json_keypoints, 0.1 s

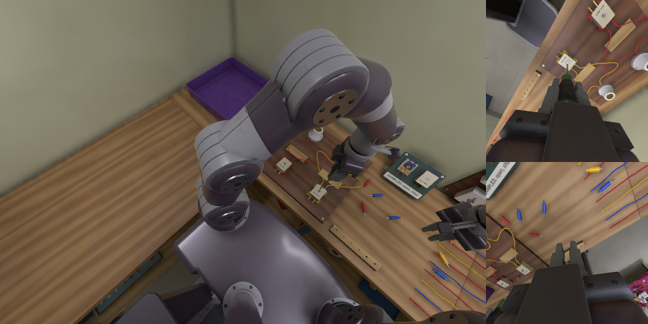R 426 -255 172, 0 0 -100, -45 -89 0, 14. L 382 35 193, 0 0 -100, 90 44 0, 31. Base. Camera -12 46 749, 34 34 -88, 71 -70 0
{"right": {"points": [425.3, -254.1, 291.8, 433.3, -239.3, 171.7, 418.1, -269.7, 171.8]}, "left": {"points": [381.9, 34.0, 312.5, 404.2, 45.8, 192.5, 358.9, 23.3, 192.5]}, "base": [0.0, 0.0, 0.000]}

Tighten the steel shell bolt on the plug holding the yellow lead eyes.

{"right": {"points": [425.5, -254.1, 291.7, 433.5, -239.3, 171.7, 418.3, -269.8, 171.7]}, "left": {"points": [382.9, 32.1, 303.7, 401.4, 41.0, 183.8, 365.0, 22.9, 183.7]}}
